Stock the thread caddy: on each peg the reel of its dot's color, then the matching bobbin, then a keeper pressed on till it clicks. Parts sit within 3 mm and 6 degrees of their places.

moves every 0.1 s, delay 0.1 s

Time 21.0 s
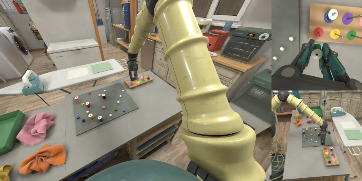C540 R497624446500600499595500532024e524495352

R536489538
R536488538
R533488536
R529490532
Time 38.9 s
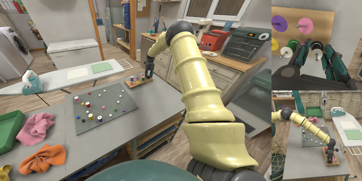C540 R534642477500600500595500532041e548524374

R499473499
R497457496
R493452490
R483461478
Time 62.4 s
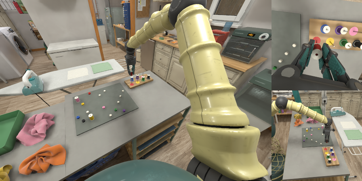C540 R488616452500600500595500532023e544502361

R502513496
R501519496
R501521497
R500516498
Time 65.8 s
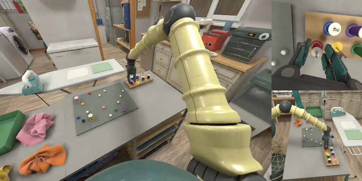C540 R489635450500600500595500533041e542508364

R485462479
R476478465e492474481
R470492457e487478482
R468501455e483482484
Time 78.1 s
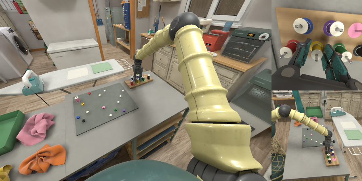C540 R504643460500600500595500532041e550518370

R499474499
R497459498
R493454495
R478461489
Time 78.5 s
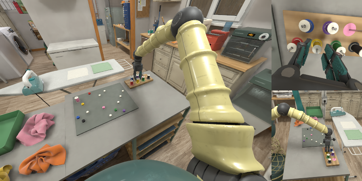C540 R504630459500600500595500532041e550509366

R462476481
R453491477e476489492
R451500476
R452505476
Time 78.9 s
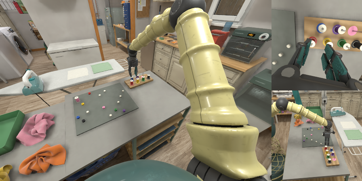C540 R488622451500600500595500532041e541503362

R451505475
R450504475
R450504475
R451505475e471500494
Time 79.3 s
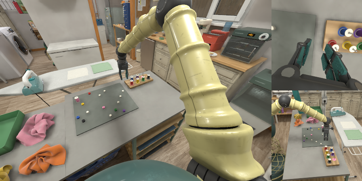C540 R467624441500600500595500532041e526502358

R451505475e472502494
R452504476
R452504476
R451504476
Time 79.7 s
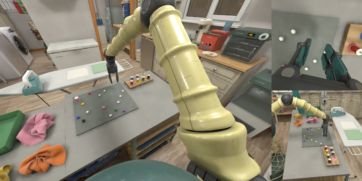C540 R446626430501600500595500532041e513503355

R451505475
R451505475
R451504475
R451504475e470509491
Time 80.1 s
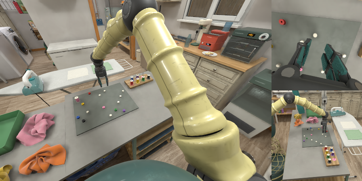C540 R425628419501600500595500532041e497506350

R452504476
R452505476
R452505476
R451505475
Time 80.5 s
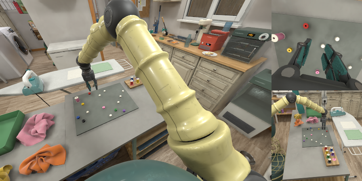C540 R404630409501600500595500532041e483511345

R452504476
R455504477e477518493
R460504480e485520500
R472503487e490515501
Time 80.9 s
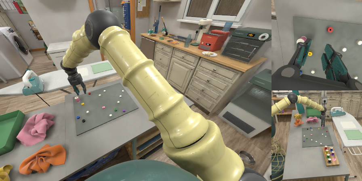C540 R384632399501600500595499532041e473519342

R483502491e495510502
R490500494e501506504
R495500497e503504505
Re503502504
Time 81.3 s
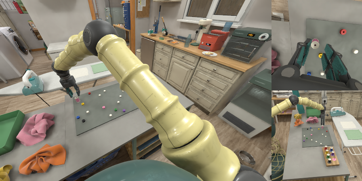C540 R377633395501600500595500532041e472522343

R500500500
hold
hold
hold
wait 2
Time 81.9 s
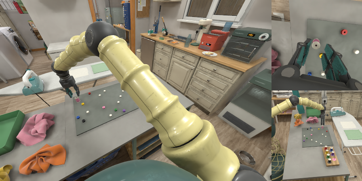C540 R377633395500600500595500532041e472522343

R501500501
hold
hold
hold
R499509499
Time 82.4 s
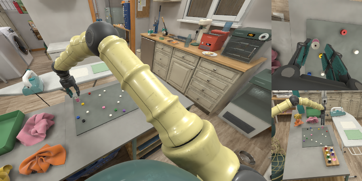C540 R377633395500600500595500532041e472522344

R498519499
R498526499
R499527499
R499521499
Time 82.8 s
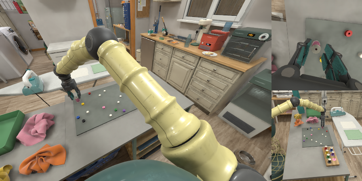C540 R376643395500600500595500532041e470528345

R500513499
R500507500
R500504500
hold
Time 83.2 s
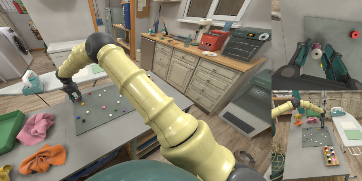C540 R376647395500600500595500532041e469530345

hold
hold
R501500500500500501460
hold
R500499500
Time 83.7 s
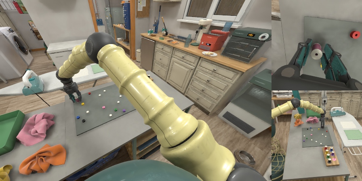C540 R376647395499600500595501532024e469530345

hold
hold
hold
hold
R505490503
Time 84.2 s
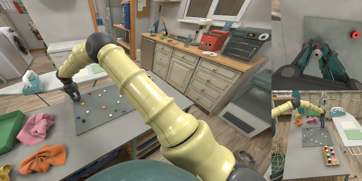C540 R376647395499600500595501532023e469530345

R512481507
R526479516
R539485524500500499500e529483513
R545488530e534485517
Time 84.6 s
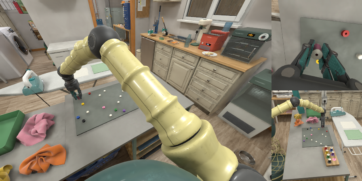C540 R384640400499600500595500532023e478522348

R546491529
R546491529
R545491529
R546492530
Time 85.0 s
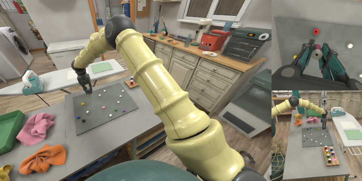C540 R404636413500600500595500532023e492517354

R546493530e535493513
R546492530e535495514
R546492529e534495512
R546491529
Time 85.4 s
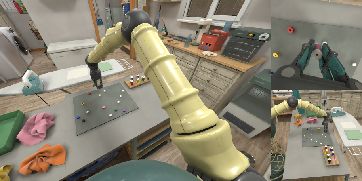C540 R423633426500600500595500532023e506514360

R546492529
R547492530
R546492529
R546491529e532502509
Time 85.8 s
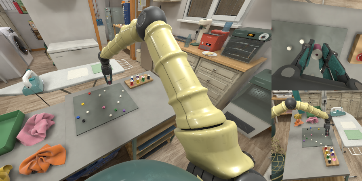C540 R443630439500600500595500532023e520513364

R545491529
R546492530
R546492529
R545492528
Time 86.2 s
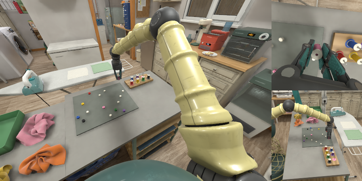C540 R463626451500600500595500532023e532514367

R546492529e527507508
R546492529e527509508
R546492530e525510507
R545492529
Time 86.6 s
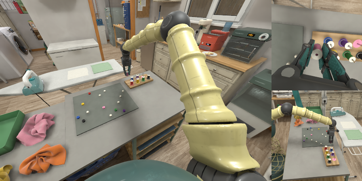C540 R483623464500600500595500532023e544518371

R545492528
R545492529
R546492529
R543493527
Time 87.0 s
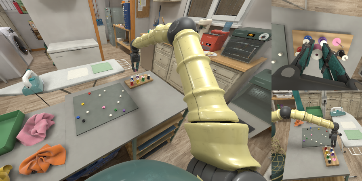C540 R503619477499600500595501532023e552524374

R538493524e513517507
R527494517
R517497511
R508498506
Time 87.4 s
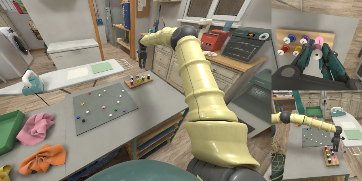C540 R517617486499600500595501532023e555530376

R503498502
R501499500
hold
hold
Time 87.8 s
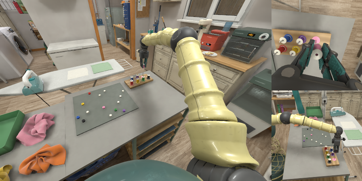C540 R519616488500600500595500532023e556530376

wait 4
R499499499
hold
R499499499
hold
hold
R500506498
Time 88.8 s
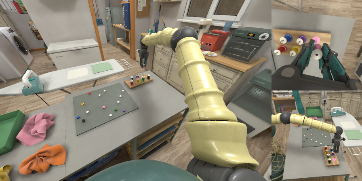C540 R519616487500600500595500532023e556530376

R499514496
R499521495
R500522496
R500516498
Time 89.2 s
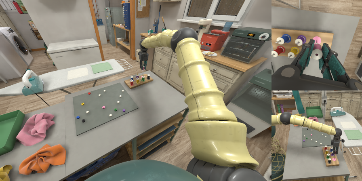C540 R519624486500600500595500532023e556532376

R500508499
R499504500
R499502500
R499501500
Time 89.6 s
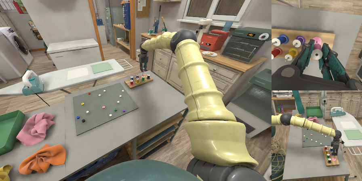C540 R519627486500600500595500532023e556533377

hold
hold
R500510499
R500520499
R499529500
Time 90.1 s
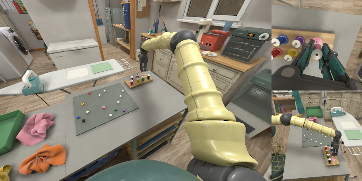C540 R519630486500600500595500532023e556535378

R499530500
R500523500
R499513499
R500506499
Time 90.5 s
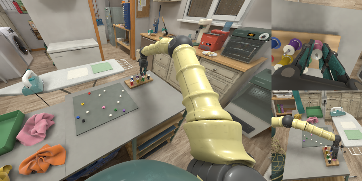C540 R519642486500600500595500532023e555540379

R500503500
hold
hold
hold
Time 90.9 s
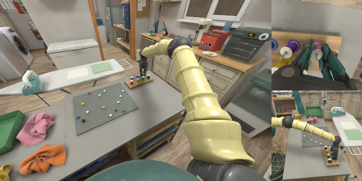C540 R519643486500600500595500532023e555541379

R499500499500500500517
hold
hold
R500499500
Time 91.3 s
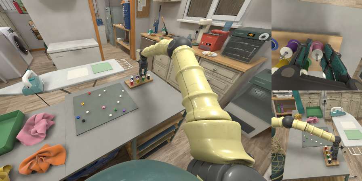C540 R519643486500600500595500532040e555541379

hold
hold
hold
R500487499e504495499
R500472498e506487496
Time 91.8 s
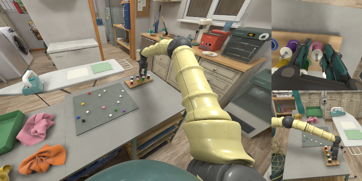C540 R519642486500600500595500532041e555540379

R499457496
R495452489
R489463474
R484481457
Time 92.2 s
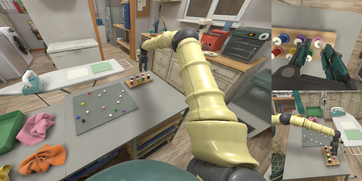C540 R517624481500600500595500532040e558526374

R482497449
R481505447e511466482
R480509447e508472484
R481509448e503474484
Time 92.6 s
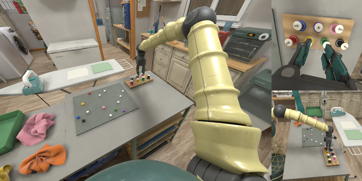C540 R509625458500600501595500532040e563511366

R481509447e499476484
R480509447e497477484
R480509447e495478485
R481509448e492479486
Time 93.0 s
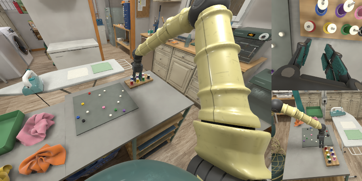C540 R501629436500600501595500532040e561500359

R481509448e489480486
R481509448e487482486
R481509447e485483486
R480509447e482483486
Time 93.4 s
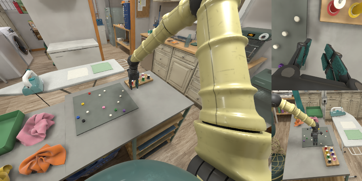C540 R493633413500600501595500532040e555491352

R480509447e479484486
R481509447
R481509448
R481509448
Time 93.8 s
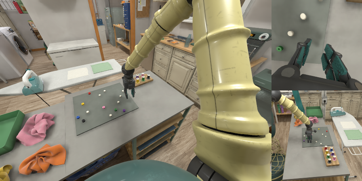C540 R485637391500600501595500532040e544484345

R481509450
R483507455e475491486
R488505467e483494491
R493503480
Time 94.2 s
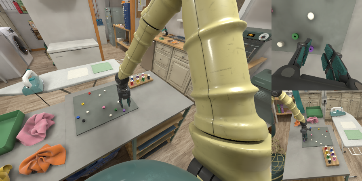C540 R479640372500600501595499532040e532479339

R496502490
R498501494
hold
hold
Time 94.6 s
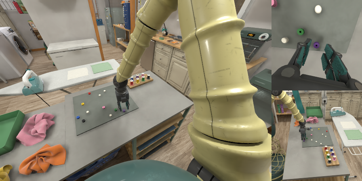C540 R478641369500600500595500532040e531479338

hold
hold
hold
R499510500500500500493
R498520500
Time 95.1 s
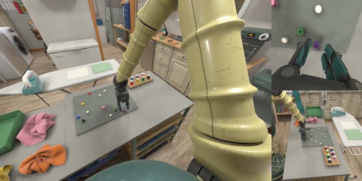C540 R478641369500600500595500532040e530480339

R498521500
R499515500
R501509499
R500505499
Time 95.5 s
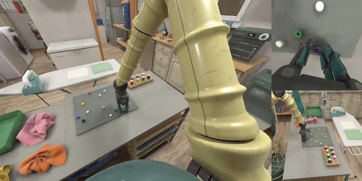C540 R477649369500600500595500532033e524484342

hold
R500500500
hold
hold
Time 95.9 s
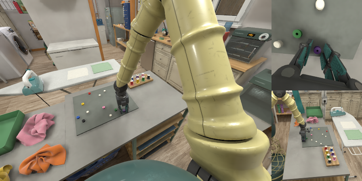C540 R477650369500600500595500532033e524484342

hold
hold
R500500500500500500466
hold
hold
